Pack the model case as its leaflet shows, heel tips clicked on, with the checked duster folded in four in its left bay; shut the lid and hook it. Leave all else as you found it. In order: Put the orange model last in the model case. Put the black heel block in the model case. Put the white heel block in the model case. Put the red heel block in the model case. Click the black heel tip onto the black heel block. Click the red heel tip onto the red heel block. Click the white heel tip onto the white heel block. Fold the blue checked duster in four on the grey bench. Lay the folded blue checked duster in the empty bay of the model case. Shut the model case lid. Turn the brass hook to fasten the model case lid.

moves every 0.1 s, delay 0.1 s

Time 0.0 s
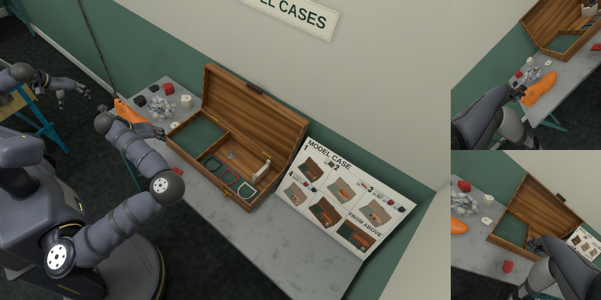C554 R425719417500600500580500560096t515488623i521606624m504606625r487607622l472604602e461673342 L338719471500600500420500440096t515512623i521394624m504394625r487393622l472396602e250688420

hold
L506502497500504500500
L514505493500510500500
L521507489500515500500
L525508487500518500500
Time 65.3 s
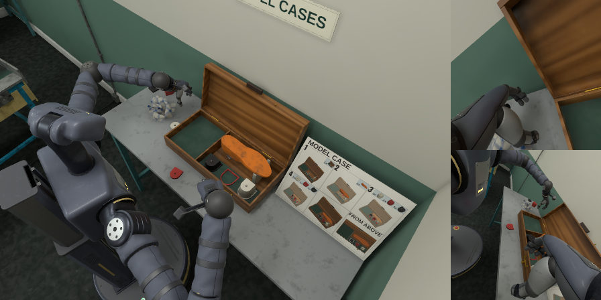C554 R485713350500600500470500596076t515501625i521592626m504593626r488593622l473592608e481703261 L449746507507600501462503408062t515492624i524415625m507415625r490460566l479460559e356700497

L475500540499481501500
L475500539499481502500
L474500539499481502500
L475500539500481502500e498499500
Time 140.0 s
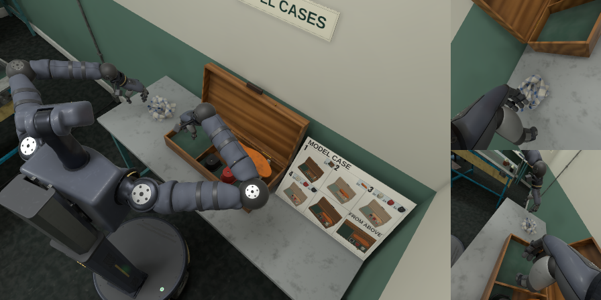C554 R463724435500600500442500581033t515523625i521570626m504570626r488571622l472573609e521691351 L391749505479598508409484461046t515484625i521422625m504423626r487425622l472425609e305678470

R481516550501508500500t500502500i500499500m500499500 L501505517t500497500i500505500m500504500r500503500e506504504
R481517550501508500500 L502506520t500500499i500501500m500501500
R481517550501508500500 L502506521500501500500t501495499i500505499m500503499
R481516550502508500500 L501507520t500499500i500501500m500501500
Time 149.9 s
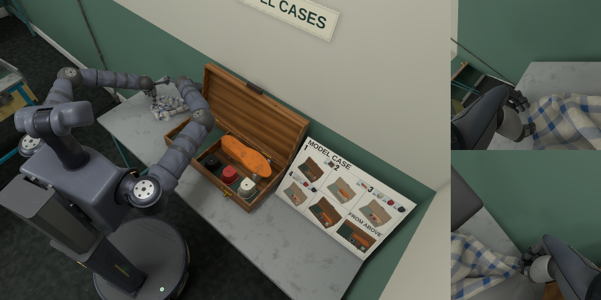C554 R461762522501600502540498591000t514539625i523549625m504548625r488547622l472549609e480698424 L404774537500600502523502403030t515476624i521430626m504431625r487430622l472428609e341695480

L502509501
L500507500
L499502500
hold
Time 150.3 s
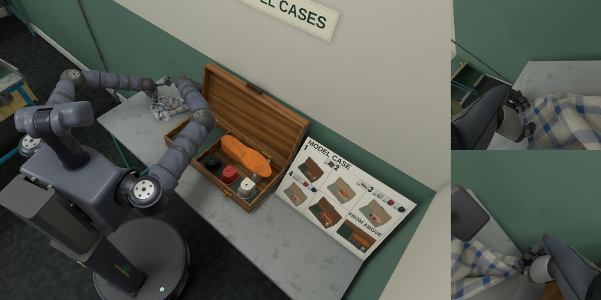C554 R461762522501600502540497591000t514539625i523549625m504548625r488547622l472549609e480698424 L405777537500600502523502403030t515476624i521430626m504431625r487430622l472428609e343697481

hold
hold
L499504500t500496500i500505500m500504500r500504500l500504500
L499505500i500506500r500505500l500505500
Lt500495500i500506500m500505500r500505500l500505500
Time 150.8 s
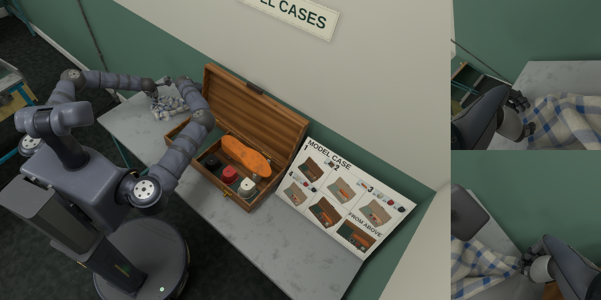C554 R461762522501600502540497591000t514539625i523549625m504548625r488547622l472549609e480698424 L405777537500600502523502403029t515475624i521431626m504431625r487431622l472429609e343698481

L499505500500500501500t500495500i500506500m500505500r500505500l500505500
Li500506500m500505500r500505500l500505500
Lt500495500i500506500m500505500r500505500l500505500
Lt501495500i500506500m500505500r500505500l500505500
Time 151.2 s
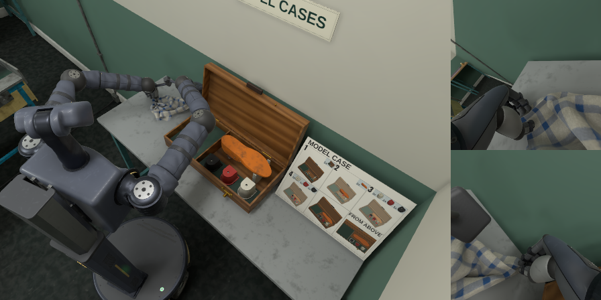C554 R461762522501600502540497591000t514539625i523549625m504548625r488547622l472549609e480698424 L405777537500600502523502403017t514471624i521439626m504438625r487438622l472436609e343698481

Lt501495500i500506500m500505500r500505500l500505500
Lt500495500i500507500m500505500r500505500l500505500
L499505500t500495500i500507499m500505500r500505500l500505500
Lt500495500i500507498m500505500r500505500l500506500
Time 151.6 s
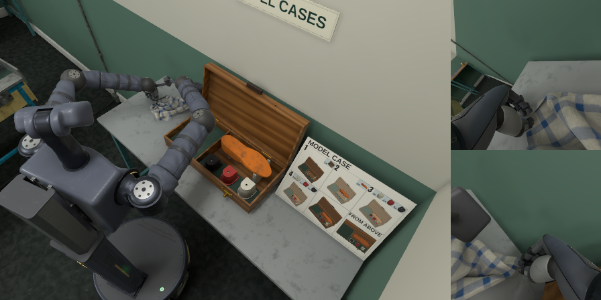C554 R461762522501600502540497591000t514539625i523549625m504548625r488547622l472549609e480698424 L405777538500600502523502403005t515465624i521446626m504444625r487444622l472442609e343698481

Lt500494500m500505500r500506500l501506500
Lt500499500m500505500r500506500l501506500
L498504500i499502499m500506499
L497497502t501490497i499505498m500503498
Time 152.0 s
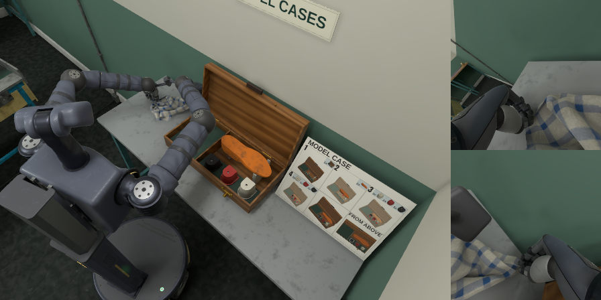C554 R461762522501600502540497591000t514539625i523549625m504548625r488547622l472549609e480698424 L405777538500600502523502403000t514464626i522449626m504448626r487451622l472449610e343698481

L496487505t502482494i499508497m500503497e497490499
L493476512t502477492i499510496m500503497e495486499
L491472516e493488499
L493481512e495492499
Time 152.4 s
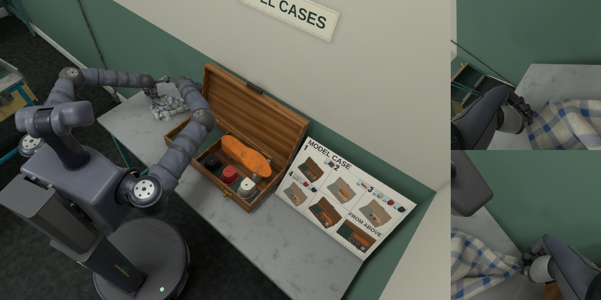C554 R461762522501600502540498591000t514539625i523549625m504548625r488547622l472549609e480698424 L403772540499600502523502403000t514462625i522450626m504449625r487453622l473451609e342694480

Le498496499
hold
hold
L500499499
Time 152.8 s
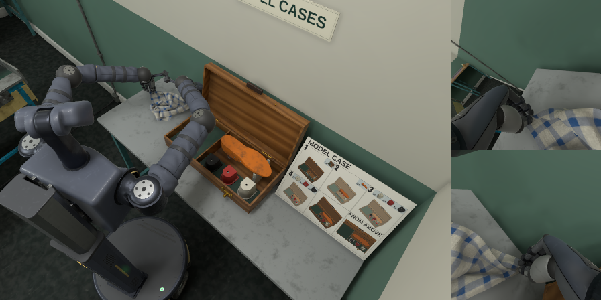C554 R461762522501600502540498591000t514539625i523549625m504548625r488547622l472549609e480698424 L401767543500600502523502403000t513460624i523450626m504449625r487453622l473451609e341692480

hold
hold
hold
hold
R497485496500499500500 L498485499502506500500
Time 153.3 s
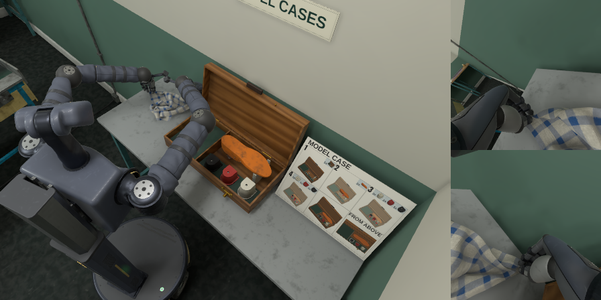C554 R461762522501600502540498591000t514539625i523549625m504548625r488547622l472549609e480698424 L401767543499600502523502403000t513460624i523450626m504449625r487453622l473451609e341692480

R493470491 L495469498503512499500
R491459488501498500500e508473491 L492457497504515498500
R489456486501498500500e507471490 L492454497504516498500
R490456487501498500500e506473490 L492454498504517499500
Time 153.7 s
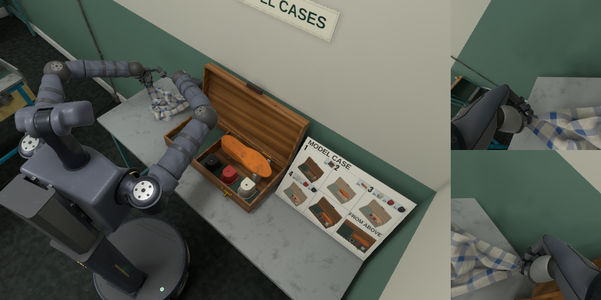C554 R458749518501600503538497592000t514539625i523549625m504548625r488547622l472549609e482691422 L399753543502600507506506400000t513460624i523450626m504449625r487453622l473451609e332687479

R489458487 L493455498504518499500
R490459486500499500500 L492456497504518499500
R488459485500498500500 L491457497504517498500e472488489
R487460485500498500500 L491458497504517498500e474490489
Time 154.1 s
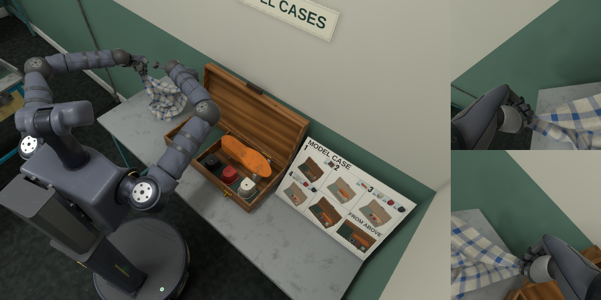C554 R454731512501600504537496593000t514539625i523549625m504548625r488547622l472549609e484680417 L396734542505599512480513403000t513460624i523450626m504449625r487453622l473451609e319679475

R487463484501498499500 L491460497504517499500e476494490
R486466483 L491463498504518499500e478496491
R485469482500498500500 L490465498504518499500
R483471481500498500500 L490467497504517498500
